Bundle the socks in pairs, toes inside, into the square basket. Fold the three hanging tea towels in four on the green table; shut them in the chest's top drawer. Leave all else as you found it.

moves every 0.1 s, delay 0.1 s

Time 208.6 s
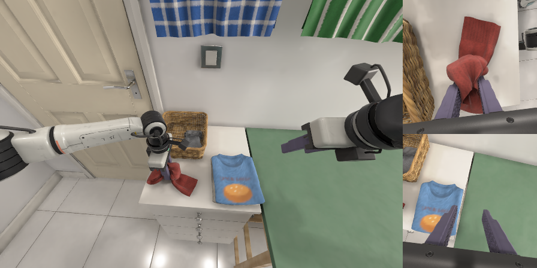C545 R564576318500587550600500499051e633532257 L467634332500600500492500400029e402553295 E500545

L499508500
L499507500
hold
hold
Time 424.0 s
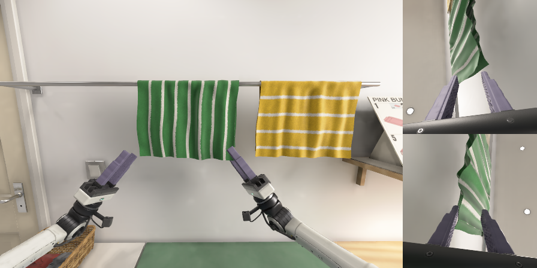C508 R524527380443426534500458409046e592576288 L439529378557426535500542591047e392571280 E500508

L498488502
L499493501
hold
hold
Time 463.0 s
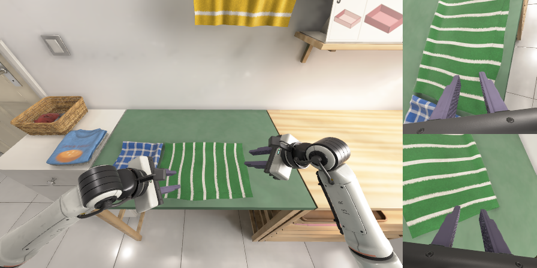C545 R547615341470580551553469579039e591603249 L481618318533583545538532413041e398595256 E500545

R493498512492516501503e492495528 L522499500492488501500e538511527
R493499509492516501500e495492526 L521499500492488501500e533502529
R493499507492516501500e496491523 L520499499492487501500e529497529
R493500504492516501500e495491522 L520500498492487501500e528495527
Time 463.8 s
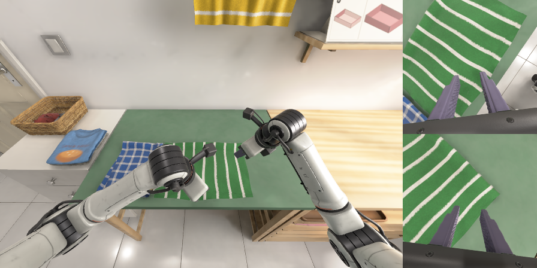C545 R540615346490591540586488549042e585596270 L499618315515593533569514429041e426594279 E500545

R493504502492516501500e493490517 L517503487492488500500e523494512
R494505502493515501500e493491516 L516504485492488500500e521495509
R494506501493515501500e494491514 L516504484493488501500e518491512
R494506501492514502500e494490514 L516505483493488501500e514488513
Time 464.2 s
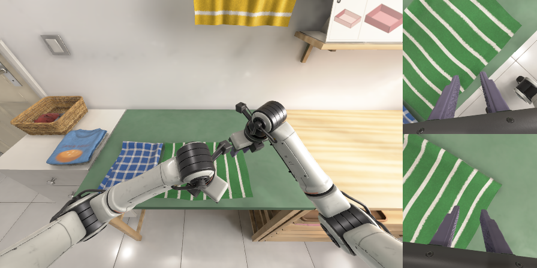C545 R538618347497595530596494528042e582591277 L506619309508597524581508442041e436591284 E500545

R494506501493514502500e494490513 L514505483492488500500e513489511
R495507501493514501500e494491512 L513505482492489500500e512492508
R495508501493514501500e494491512 L512506481493490501500e513494506
R494508501493513501500e496491511 L512506480493490501500e512497503
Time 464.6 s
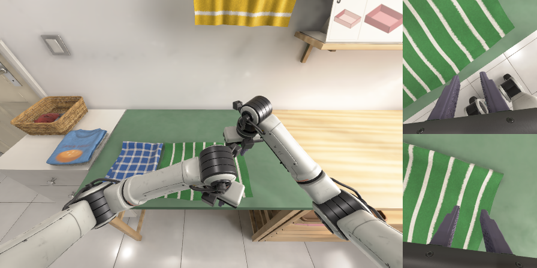C545 R535621348500598520600498507042e579587283 L512622300503599514590504457041e442587288 E500545

R495508501494512501500e496491510 L511506480493490500500e511499500
R496508501494512501500e497491508 L510506480494490500500e510500499
R496508500494512501500e498491508 L509507481494491500500e508500499
R496507500495511501500e499491508 L508506482494492500500e506498501
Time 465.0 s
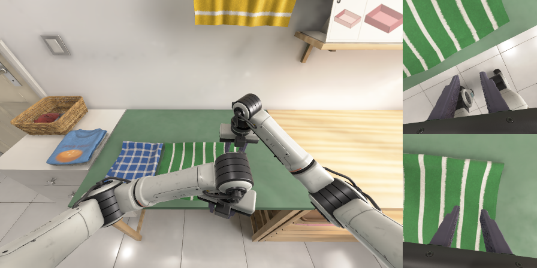C545 R533625348502600510599499487042e577583287 L516625292501600505596501471041e446586288 E500545

R496507500496510501500e499492506 L506506483495492500500e505497502
R498504500497506501500e500496504 L504503490497495500500e503498501
L501501497e501499501
R500500500
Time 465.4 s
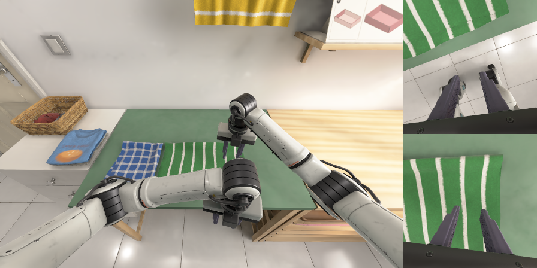C545 R532626348502600505598499478042e577581289 L518626287500600500598500478041e448585288 E500545

L500500500
hold
B509500500
B525500500
B539500500
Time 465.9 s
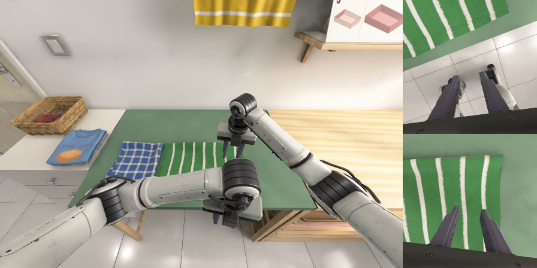C545 R532626349502600505598500478042e577581292 L518626287500600500598500478041e448586291 E500545

B544500500
B540500501
B527500501
B510500502
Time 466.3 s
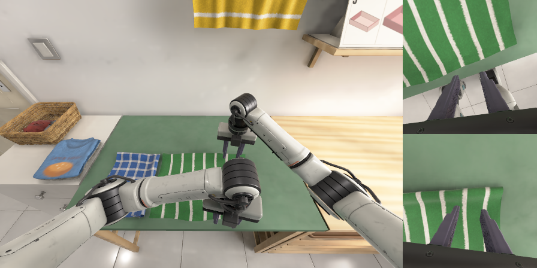C545 R532627348502600505598500478042e577581290 L518626287500600500598500478041e448585289 E500545

B500500512
B498500529
R498500501 B499500545
B500500554
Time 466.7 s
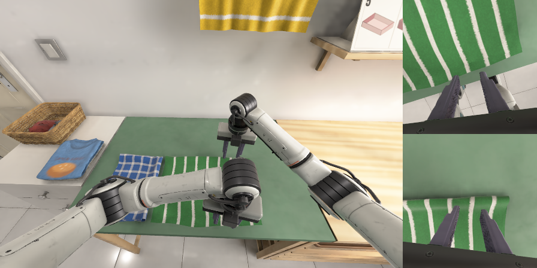C545 R532626348501600505598500478042e575581291 L518626287500600500598500478041e446586287 E500545

R499500500 L499500500 B500500552
B500500542
B500500525
R501500500 L501500500
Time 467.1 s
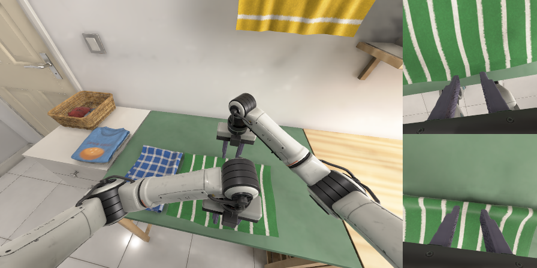C545 R532627348502600505598499478042e576581290 L518626287500600500598500478041e447586288 E500545

R502500500
hold
hold
L500500500
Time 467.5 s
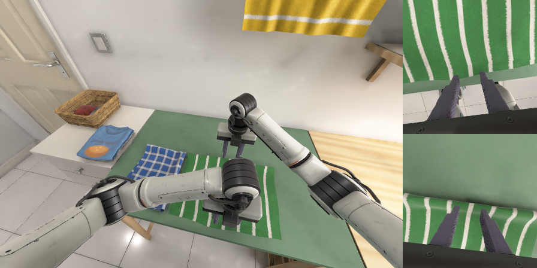C545 R532627348502600505598500478042e577581289 L518626287500600500598500478041e448585288 E500545

hold
hold
R499507500e503498501 L500507500e497497503
R499513500499500500500e505496502 L500513501e493493507
R499515501498500501500e506495502 L499515502e493491508
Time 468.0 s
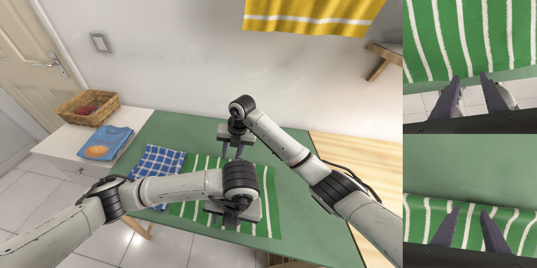C545 R532629348502600504598499478042e578580290 L518629287500600500598500478041e446584290 E500545

R499515500e505495502 L499515501e494491507
R499515500499501501500e502499500 L500516500e495491507
R499514500 L500515501e496492507
R499509499499500500500 L500508501e498495504
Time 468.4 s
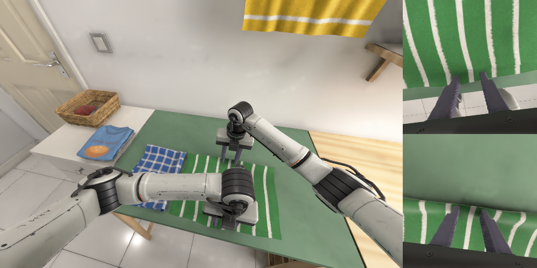C545 R532636348500600502597500477042e579579290 L518636288500600500598500478041e444580293 E500545

L500502501500500500500
hold
hold
hold
R500502500 L500501499
